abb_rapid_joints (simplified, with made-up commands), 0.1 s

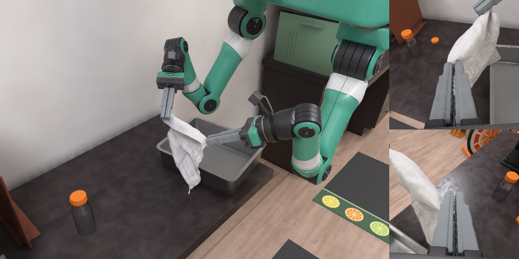R joints 15 22 140 -126 110 -17, 387 -112 1019, 60 63 -50, 72 -69 0, 2. L joints 11 19 139 -119 108 -21, 357 61 1018, 47 -76 -45, -85 -52 0, 2. Torso joints 202. Base. Camera 815 588 1524, -50 -66 -56, -80 60 0
T_ROB_R: MoveAbsJ [14.8,21.6,139.6,-126.4,109.8,-17.3], v10, fine, tool0;
T_ROB_R: g_MoveTo 2.0;
T_ROB_L: MoveAbsJ [10.6,18.9,139.3,-119.2,107.7,-21.4], v10, fine, tool0;
T_ROB_L: g_MoveTo 2.2;
Set_torso [202.4];
Set_base [0.0,0.0,0.0];

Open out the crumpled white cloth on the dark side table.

T_ROB_R: MoveAbsJ [15.0,21.8,139.2,-126.0,109.8,-17.5], v20, fine, tool0;
T_ROB_R: g_MoveTo 5.1;
T_ROB_L: MoveAbsJ [10.7,19.0,139.1,-119.0,107.7,-21.6], v10, fine, tool0;
T_ROB_L: g_MoveTo 4.5;
Set_base [-0.1,0.0,0.0];
